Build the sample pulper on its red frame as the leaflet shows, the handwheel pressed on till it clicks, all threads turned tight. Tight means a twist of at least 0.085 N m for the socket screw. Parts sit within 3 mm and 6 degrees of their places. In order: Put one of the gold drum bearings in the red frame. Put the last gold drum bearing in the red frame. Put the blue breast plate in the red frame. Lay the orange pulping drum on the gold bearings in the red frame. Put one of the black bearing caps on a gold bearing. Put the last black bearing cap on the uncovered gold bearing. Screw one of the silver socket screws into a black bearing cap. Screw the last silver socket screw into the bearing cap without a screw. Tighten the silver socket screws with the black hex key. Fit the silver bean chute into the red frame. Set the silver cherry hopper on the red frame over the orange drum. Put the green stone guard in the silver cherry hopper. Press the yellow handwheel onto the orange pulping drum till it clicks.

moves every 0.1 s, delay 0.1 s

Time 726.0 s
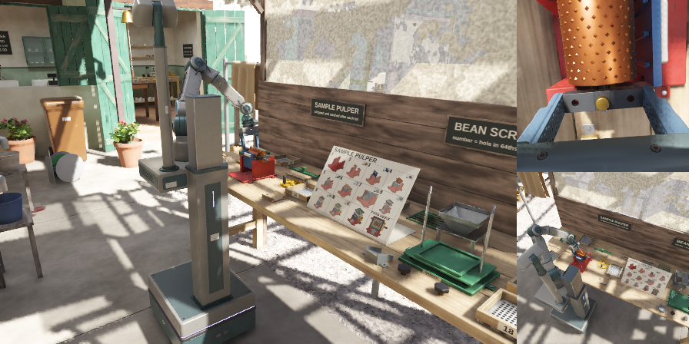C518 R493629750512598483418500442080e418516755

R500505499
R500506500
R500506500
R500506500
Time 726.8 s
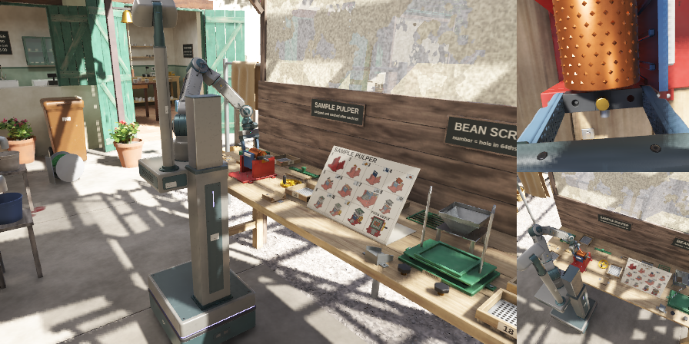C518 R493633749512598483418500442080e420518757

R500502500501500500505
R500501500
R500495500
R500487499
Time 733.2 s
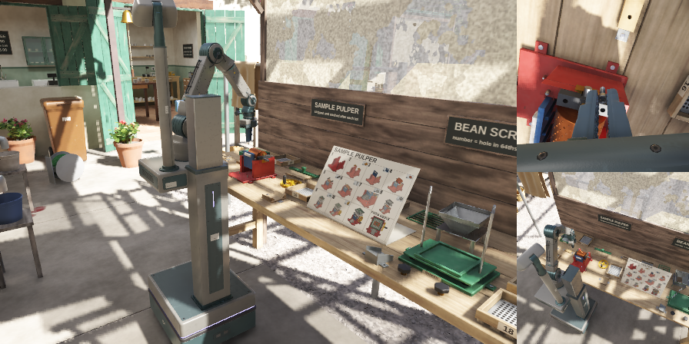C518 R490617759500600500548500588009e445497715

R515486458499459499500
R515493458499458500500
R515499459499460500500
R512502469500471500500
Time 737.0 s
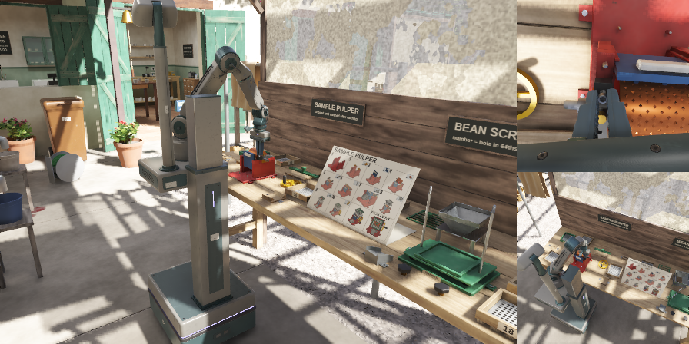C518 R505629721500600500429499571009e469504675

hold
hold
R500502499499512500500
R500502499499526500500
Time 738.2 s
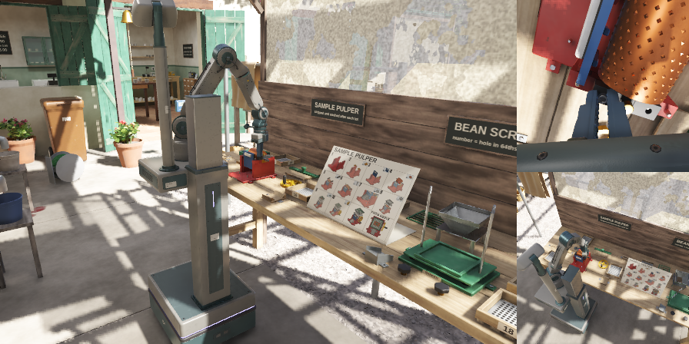C518 R505630720500600500566500575009e463500692

R500502501500561500500
R500502501500561501500
R500502501500561501500
R500502501500561500500
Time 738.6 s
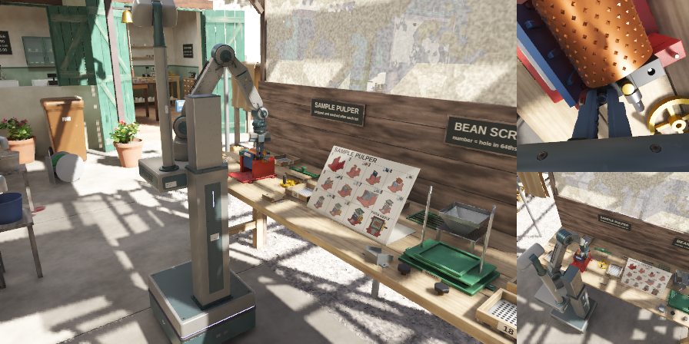C518 R505630720500600499600501509009e461499696

R501502501500562500500
R501501501500562500500
R501501501500561500500
R501501501500561500500
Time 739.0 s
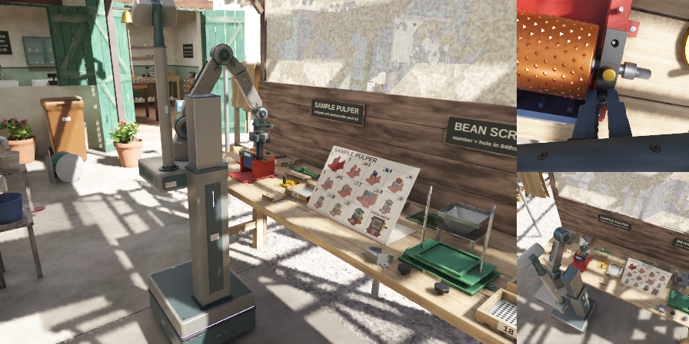C518 R504630720499600500571501430009e459499703

R501501501500561500500e496502515
R502501501499562500500
R502501501499562500500
R502501501500561499500
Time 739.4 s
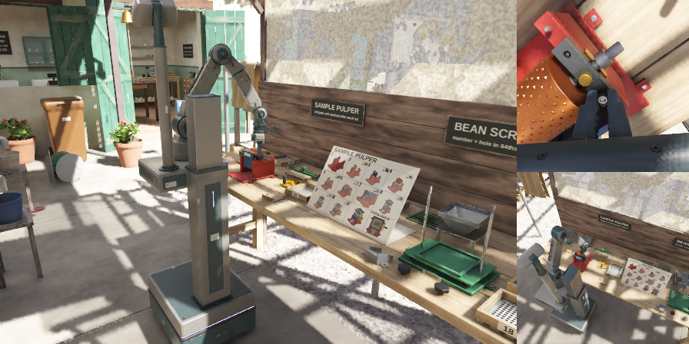C518 R504630721499600500493500400009e456499710

R502501501500561499500
R502501500500562500500e495504516
R502501500500562500500
R502501500499561500500
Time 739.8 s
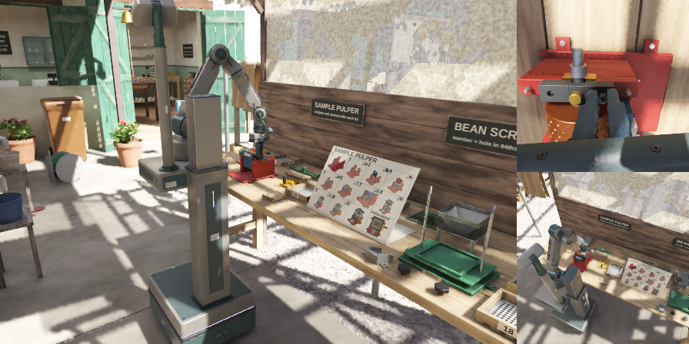C518 R504630721499600500419499441009e453501717

R501501500499561500500
R501501500499561499500e494506519
R501501499500561499500
R501501499500559500500
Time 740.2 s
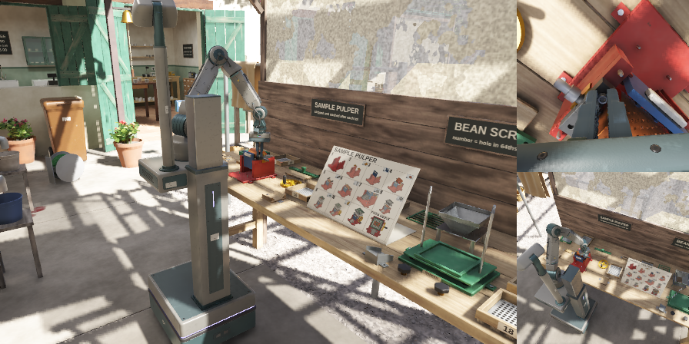C518 R505630721499600500403499524009e451503725

R501501499500550500500
R500501499499537500500
R500501500499520500500
R500501500500507500510
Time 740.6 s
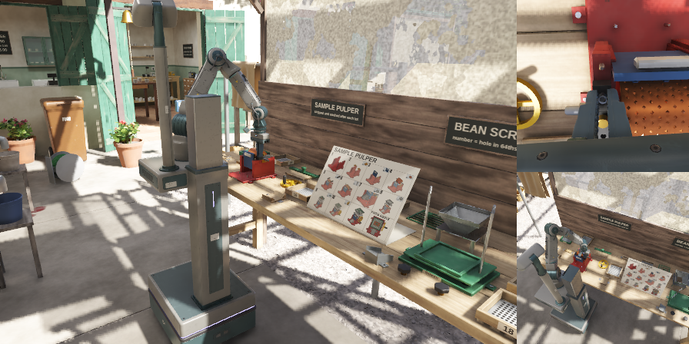C518 R505630721500600500441500581009e448505732

R500501500500501500505
hold
hold
R500498500
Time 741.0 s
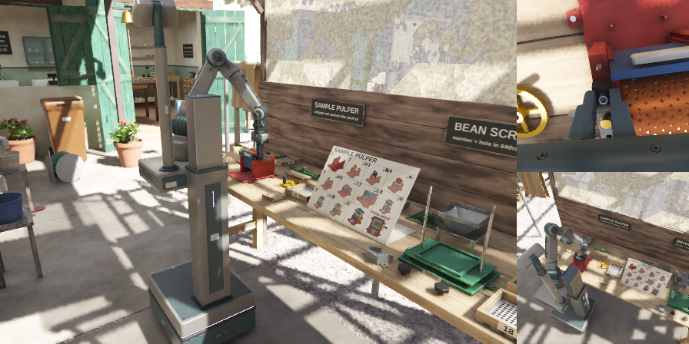C518 R505631721500600500447500585014e448506733

R500490499
R500482500500498500500
R499485500500485500500
R500494500500469500500
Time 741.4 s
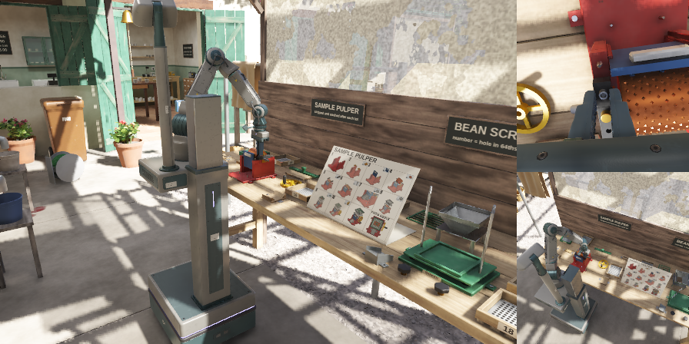C518 R505627721500600500446500584014e446504732

R500499500500453500500
R500500500500443500500
R499500500501438500500
R500500500501438500500
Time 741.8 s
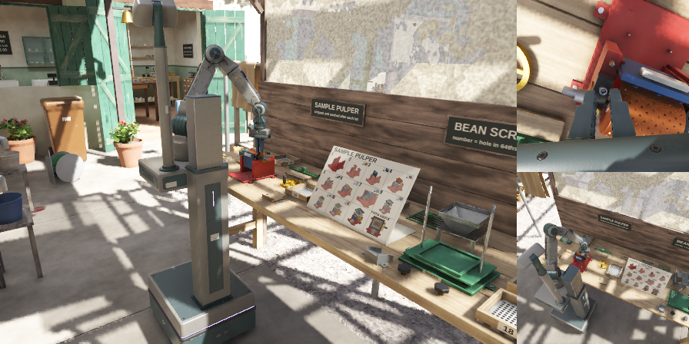C518 R505625721500600500404500528014e447500723

R501499500500438500500e507494478
R500499500500437500500
R500500500500437500500
R500500500500438500500
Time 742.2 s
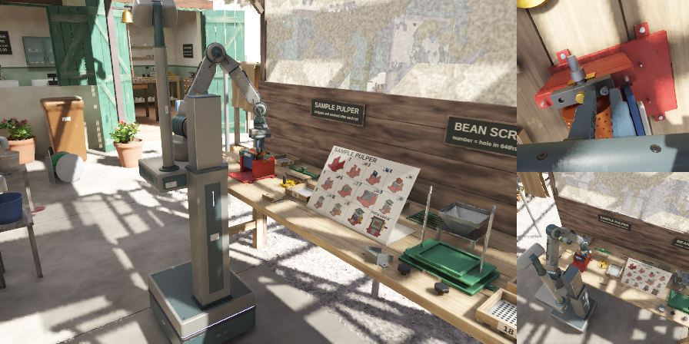C518 R505625721499600500419500442014e450498715

R500500500500438500500
R500500500500438500500
R500500500500438500500
R500500500500437500500
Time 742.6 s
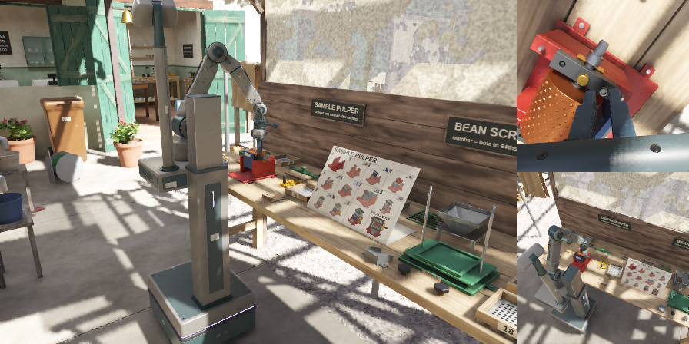C518 R505625721500600500483500401014e452498710

R500500500500437500500
R500500500500438500500
R500500500500438500500e506499483
R500500500500437500500
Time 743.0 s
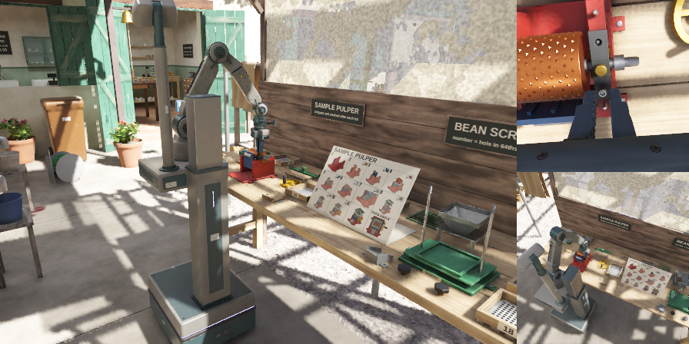C518 R505626721500600500566500425014e454497705

R500499499500437500500
R499500500500438500500
R499500500500438500500
R500500500500438500500
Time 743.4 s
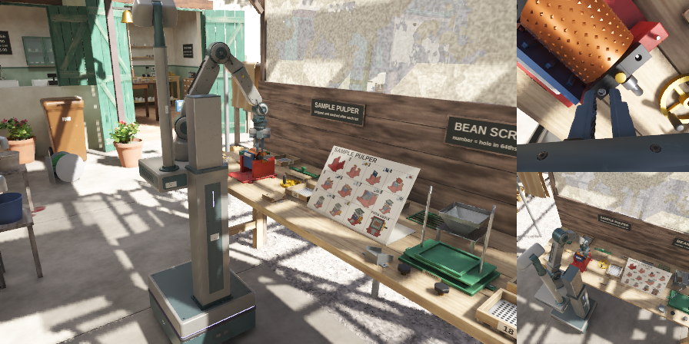C518 R505625721500600499600500505014e456497699

R500500500500438500500
R500500500500437500500
R500500500500437500500
R500500500500438500500e508503481
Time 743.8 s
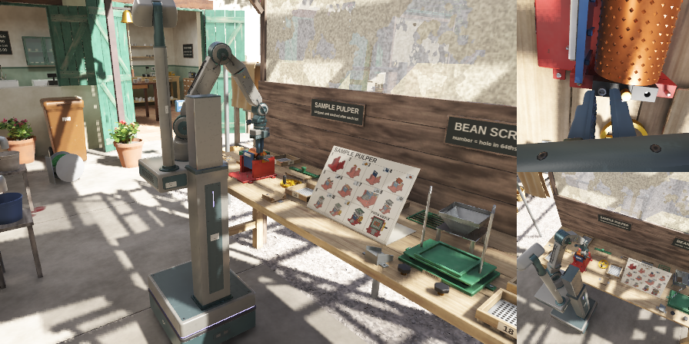C518 R505625721500600499558501581014e458498693

R500500500500438500500
R500500500500439500500
R500500500500447500500
R500501500500458500500
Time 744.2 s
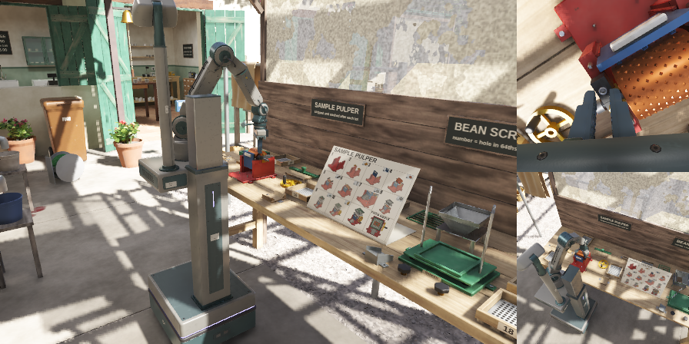C518 R505625721500600499473501596014e461499686

R500507500501476500500
R500513500501491500500
R500514500
R500510500
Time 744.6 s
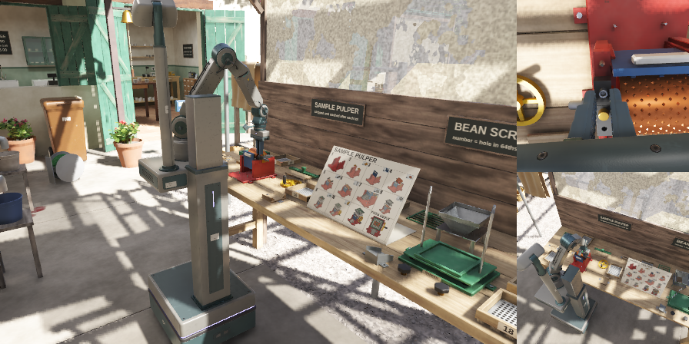C518 R505628721500600500438500578014e464501683

R499505500
R499502500
hold
hold
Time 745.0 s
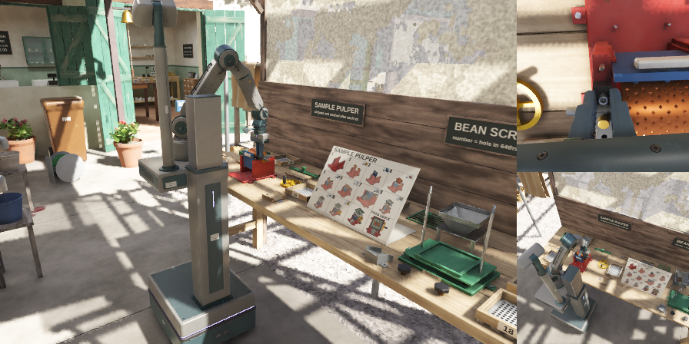C518 R505631721500600500438500579014e466502683

R500500500500500500486
hold
hold
hold
R500500500500508500500
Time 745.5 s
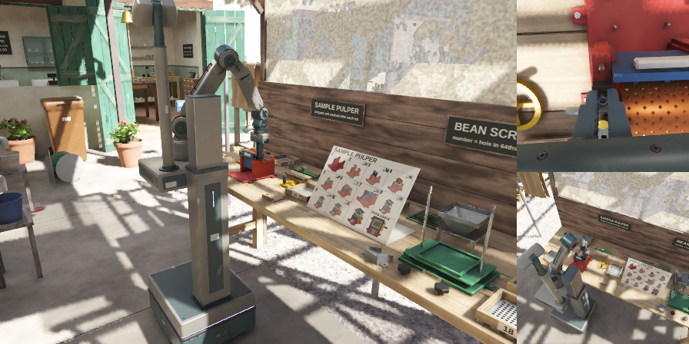C518 R505631721500600500438500579009e466502683

R500500500500523500500
R500500500499540500500
R500500500499553501500
R500500500500560501500
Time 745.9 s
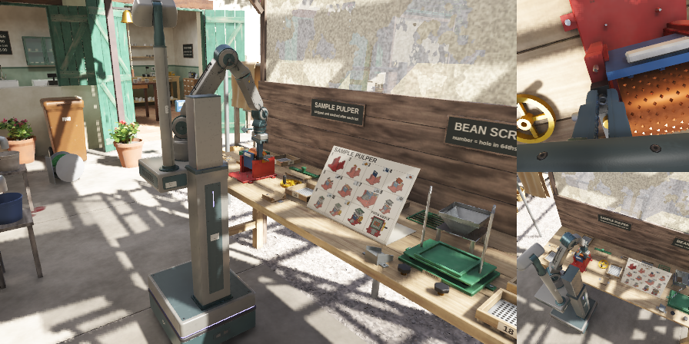C518 R505631721500600500465500594009e465501687

R500500500500562500500
R500500500500562500500
R500500500500562500500
R500500501499562500500
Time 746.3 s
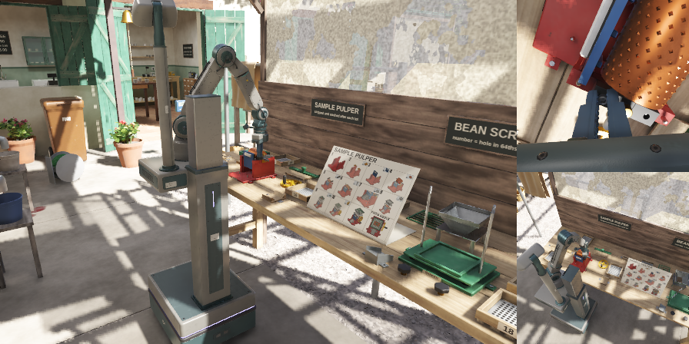C518 R505631720500600500549500587009e462500694

R500500501499562500500
R500500501500562500500
R501500501500563500500
R501500501500563500500e496501514
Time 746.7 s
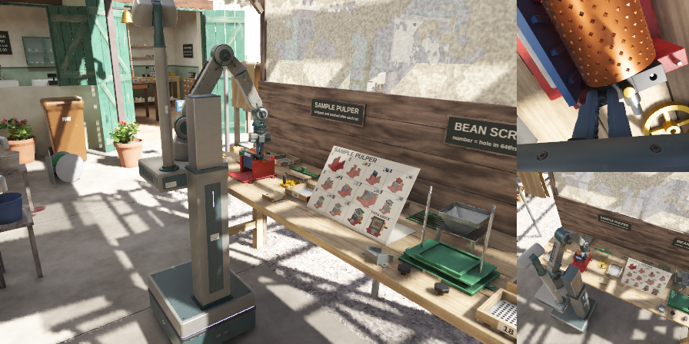C518 R505631720500600500599500517009e459499701

R501500501500562500500
R501501501500562500500
R501501501500563500500
R501501501500563500500
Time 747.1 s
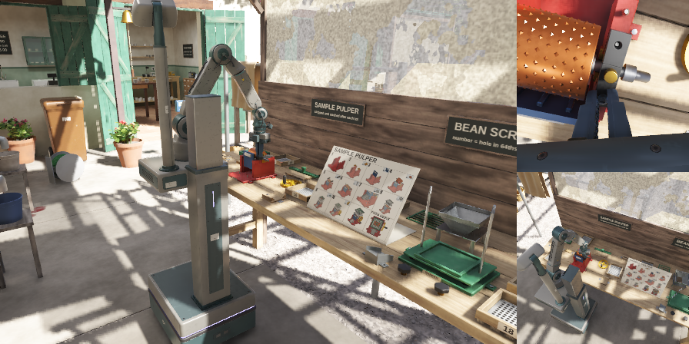C518 R504631720500600500575500433009e457499708

R501501501500562500500
R501501501500562500500
R501501501500562500500
R501501500500562500500
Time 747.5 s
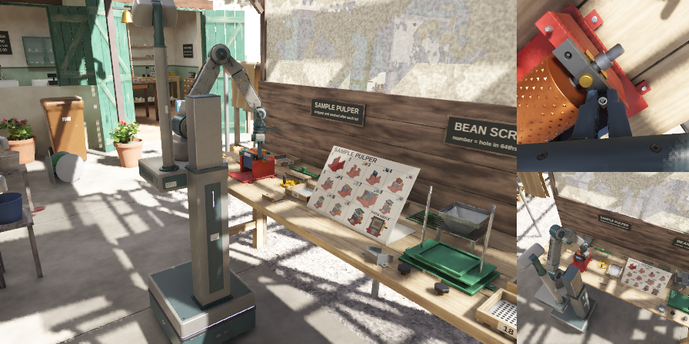C518 R504631721499600500494500400009e454500715

R501501500500563500500e496505516
R501501500500563500500
R501501500500562500500
R501501500500562500500
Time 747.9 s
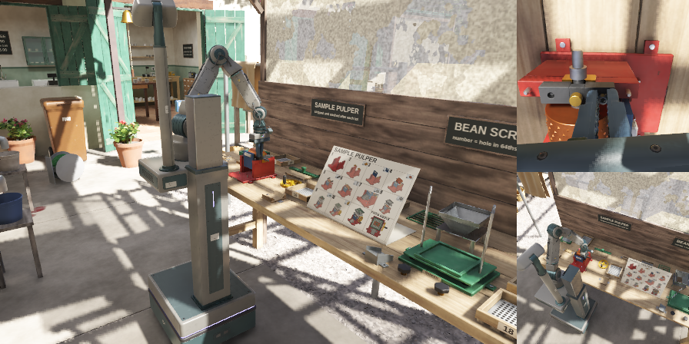C518 R504631721500600500418500442009e452502722

R501501500500563500500
R501502500500563500500
R501502500500562500500
R500502500500557500500
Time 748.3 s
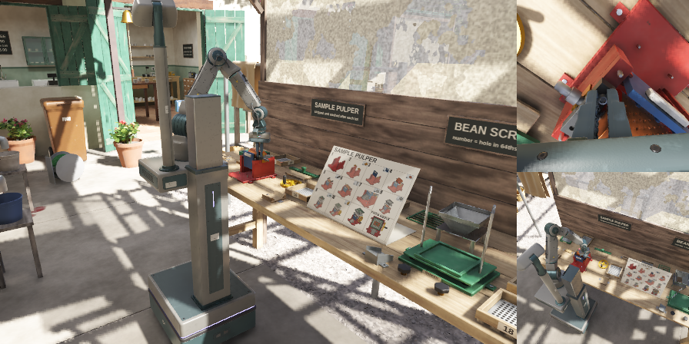C518 R505631721500600500404500528009e449505732

R500502500500549500500
R500502500500534500500
R500502500500516500500
R500501500500504500510
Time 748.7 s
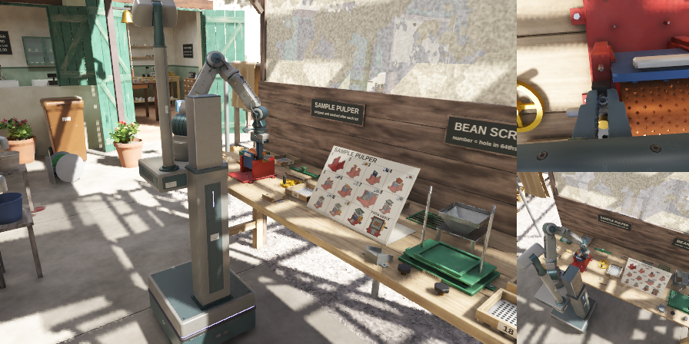C518 R505631721500600500444500583009e446509740

R500501500500500500505
hold
hold
R500496500
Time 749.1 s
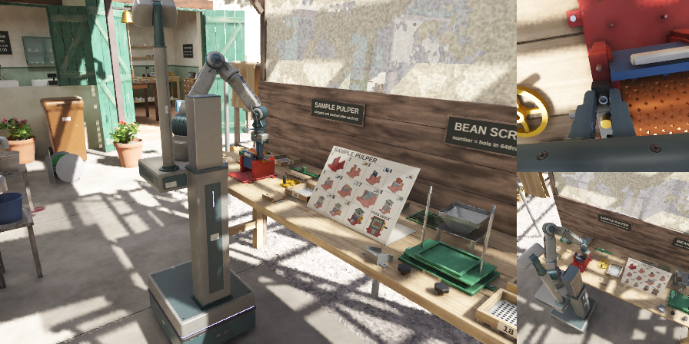C518 R505631721500600500447500585014e446510740

R500485500
R500481500500491501500
R499489500500476501500
R500497500500460500500
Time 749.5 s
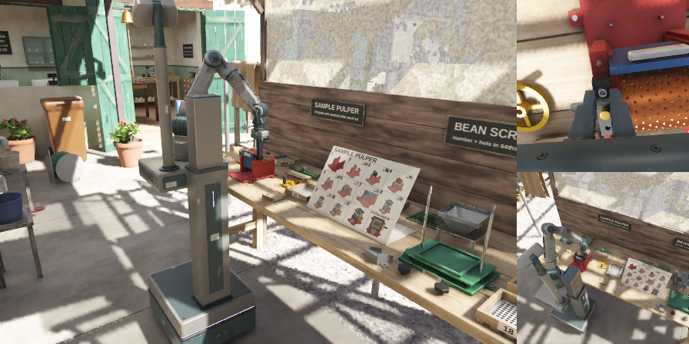C518 R505626721500600500443500582014e443507739

R500500500500448500500
R500500499500441500500e508488473
R500500500500438500500
R501499500501437500500
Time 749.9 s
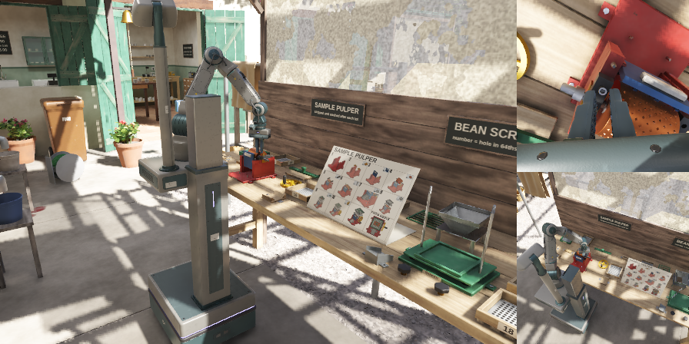C518 R505626721499600500404500528014e445503730

R500499500501437500500
R500500500500438500500
R499500500500438500500
R500500500500438500500
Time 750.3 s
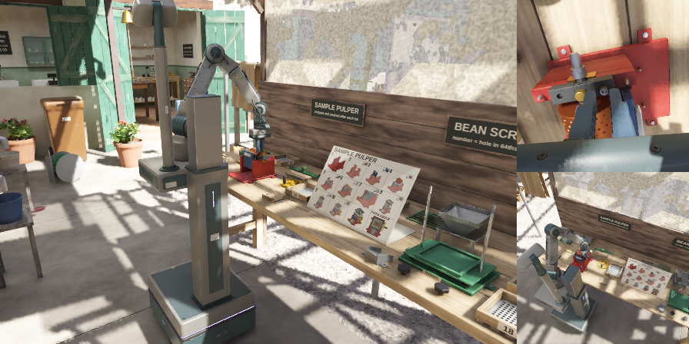C518 R505625721499600500419500442014e448500721

R500500500500438500500
R500500500500437500500
R500500500500437500500
R500500499500438500500
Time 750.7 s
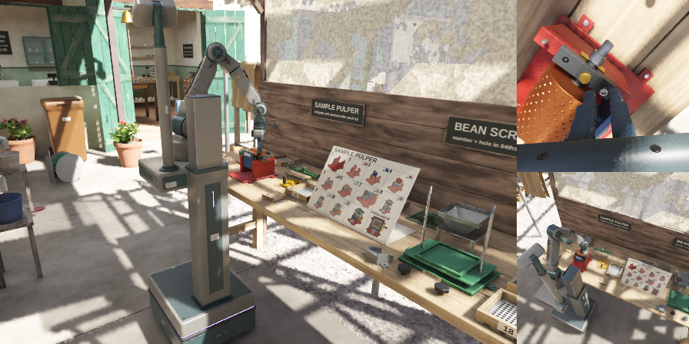C518 R505625721499600500494500400014e450498714

R500500500500438500500
R500500500500438500500
R500499500500438500500
R500499500500437500500
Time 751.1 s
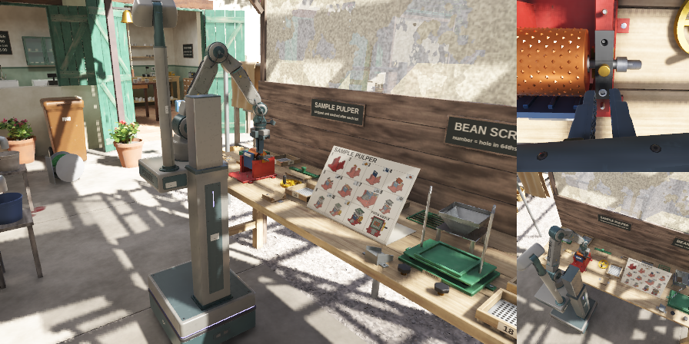C518 R505626721500600499574500433014e452497708

R500500500500437500500
R500500500500438500500
R500500500500438500500e507500483
R500500500500437500500
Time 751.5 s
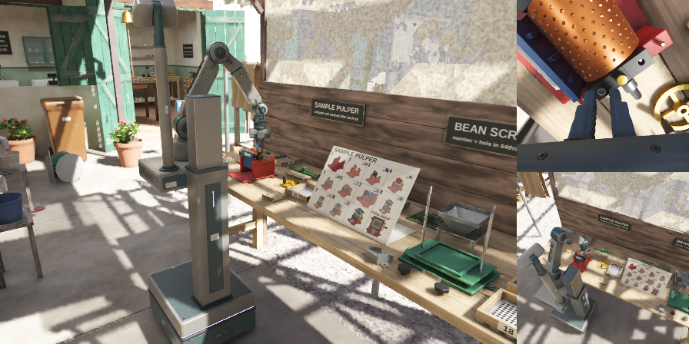C518 R505625721500600499599500516014e454497702

R500500500500437500500
R500500500500438500500
R499500500500438500500
R500500499500438500500
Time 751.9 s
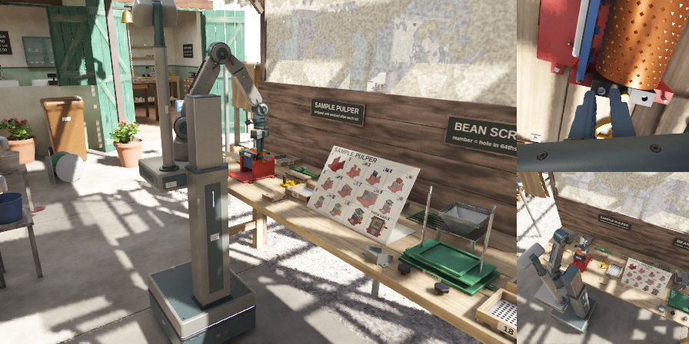C518 R505625721500600499549501587014e457497696

R500500500500438500500
R500500500500443500500e510505476
R500500500500451500500e512507470
R500504499501467500500
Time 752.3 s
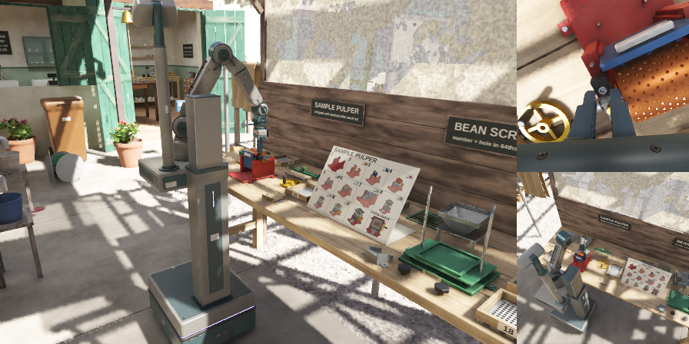C518 R505625721500600499465501593014e460498689

R500511500501484500500e515509486
R500514501e515510492
R500512500e512508497
R499507500
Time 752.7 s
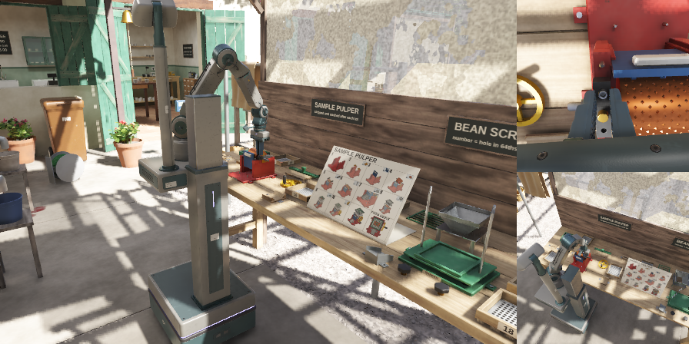C518 R505629721500600500438500578014e465502682

R499503501
hold
hold
hold
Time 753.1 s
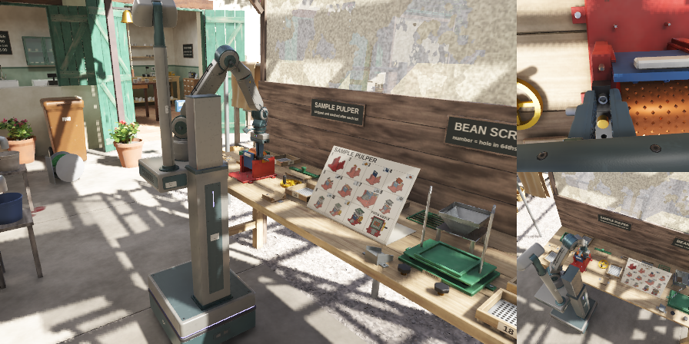C518 R505631721500600500438500578014e467503682

hold
R500500500499500500486
hold
R500500500500500500500
hold
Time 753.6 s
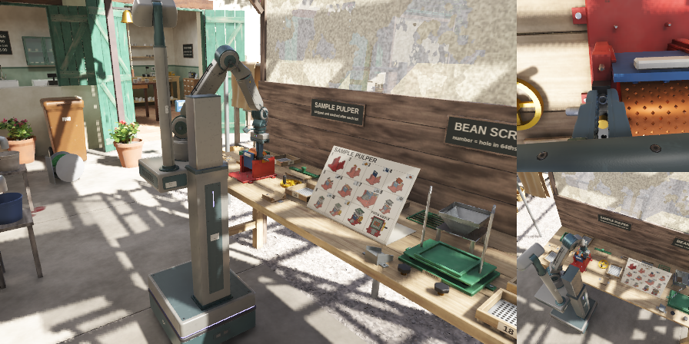C518 R505631721500600500438500578009e467503682

R500500500500503500500
R500500500500516500500
R500500500500531500500
R500500500500546500500
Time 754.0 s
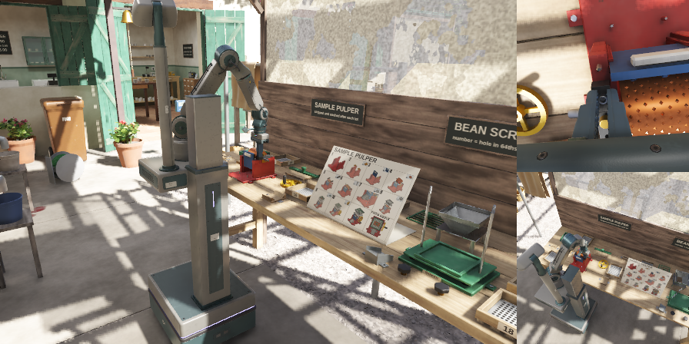C518 R505631721500600500450500587009e467502683

R500500500500557500500
R500500500500562500500
R500500500500562500500
R500500500500562500500
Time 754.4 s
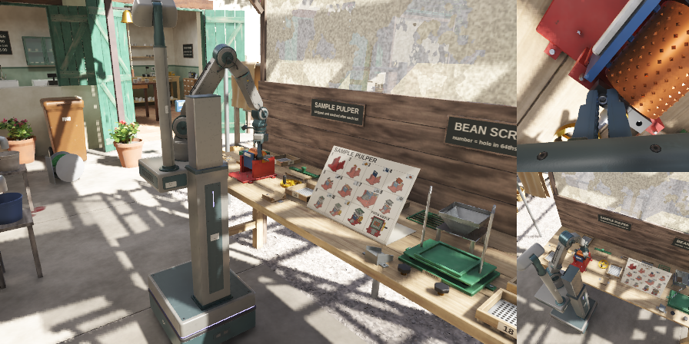C518 R505631720500600500529500596009e464501690

R500500500500562501500
R500500501500562501500
R500500501499562500500
R500500501499563500500
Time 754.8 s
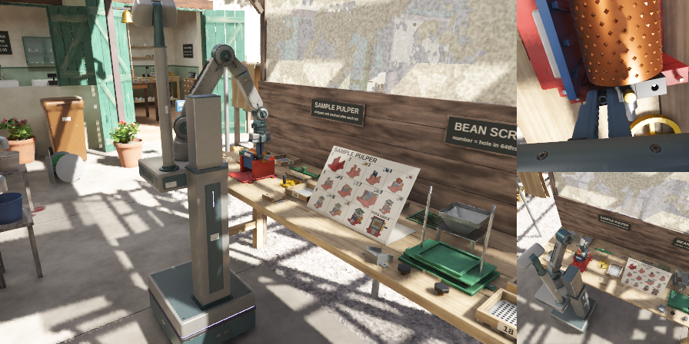C518 R505631720499600500593501538009e461500697

R501500501500563500500
R501501501500562500500e496501513
R501501501500562500500
R501501501500562500500
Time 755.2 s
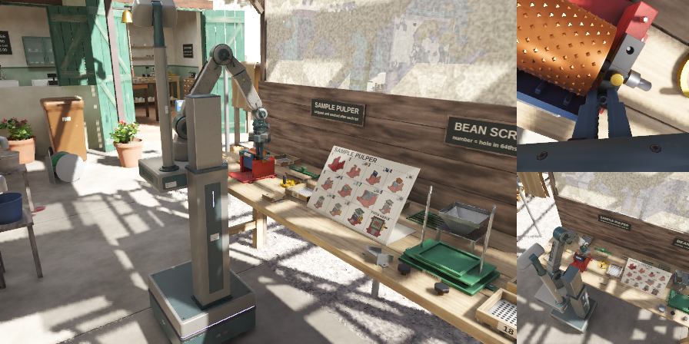C518 R504631720499600499581500442009e458499706

R501501501500562500500
R501501501500563500500
R501501501500563500500
R501501501500562500500
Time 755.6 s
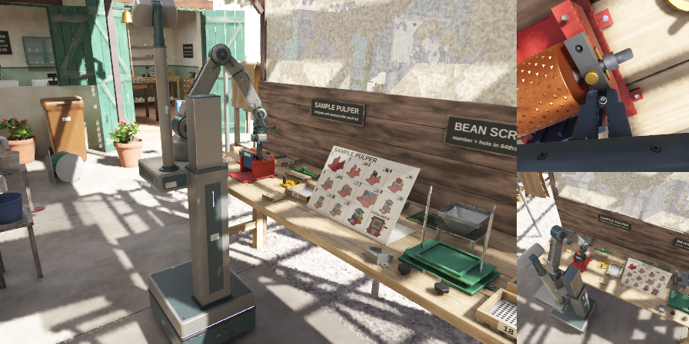C518 R504631720499600500516500401009e456500711

R501501500500562500500
R501501500500563500500
R501501500500563500500
R501501500500562500500e496505517
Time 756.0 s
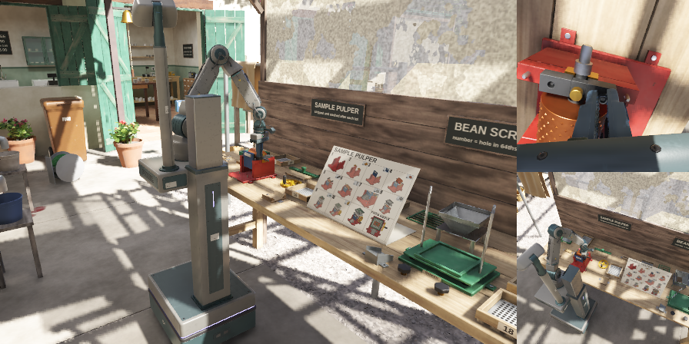C518 R504631721499600500433500426009e453501719

R501501500500562500500
R501501500500562500500
R501501500499563500500
R501502500499563500500
